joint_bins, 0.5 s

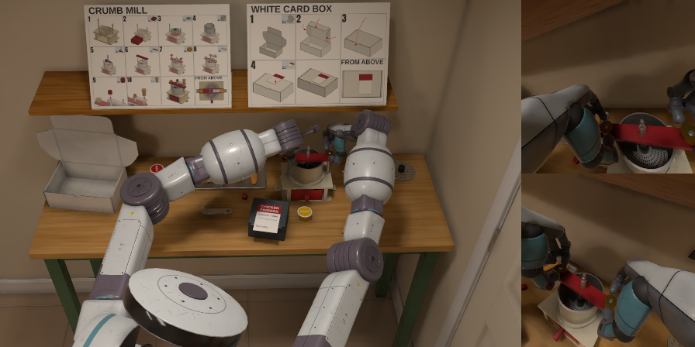R joints 122 10 -40 30 68 -78 -15, 1056 -87 993, -13 23 -96, 85 53 1, 18, tips 24 31 133, 25 85 135, 9 55 93. L joints 130 18 -82 69 50 -91 100, 1004 48 993, 21 -16 -96, -66 -75 -2, 18, tips 24 -31 133, 26 -85 135, 9 -55 93. Torso joints 283. Base. Camera -400 -335 2303, 69 23 -69, 32 -95 1

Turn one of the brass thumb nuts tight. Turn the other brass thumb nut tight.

128 128 128 127 128 128 128 0 130 139 123 130 117 122 128 128 125 128 127 129 126 130 128 126 0 129 116 122 130 140 122 128 129 125 128 128 128 128
